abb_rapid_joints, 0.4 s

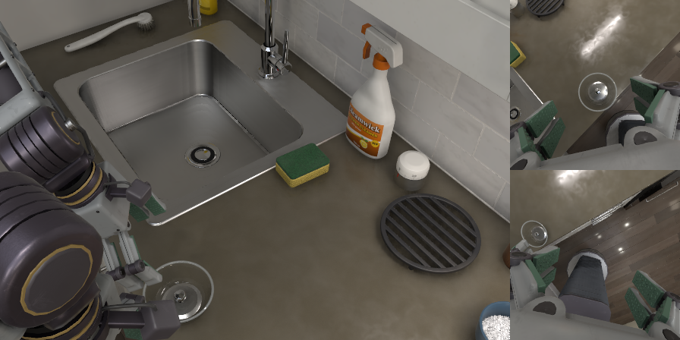R joints 136 11 -105 76 -46 97 -119, 505 40 1228, 0 0 -100, 0 -100 0, 112. L joints 7 127 13 137 106 -64 67, 445 303 1078, 41 10 -91, 25 -97 1, 112. Torso joints 269. Camera 685 -127 1737, -13 67 -73, 98 19 0
T_ROB_R: MoveAbsJ [135.7,11.3,-105.3,75.8,-45.7,97.2,-118.9], vmax, fine, tool0;
T_ROB_R: g_MoveTo 111.9;
T_ROB_L: MoveAbsJ [7.1,127.0,12.6,136.9,106.3,-63.9,66.6], vmax, fine, tool0;
T_ROB_L: g_MoveTo 112.0;
Set_torso [268.8];

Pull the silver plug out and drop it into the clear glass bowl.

T_ROB_R: MoveAbsJ [135.7,11.2,-105.3,75.7,-45.8,97.1,-118.9], vmax, fine, tool0;
T_ROB_L: MoveAbsJ [8.1,126.9,13.0,136.8,107.6,-65.2,66.1], vmax, fine, tool0;
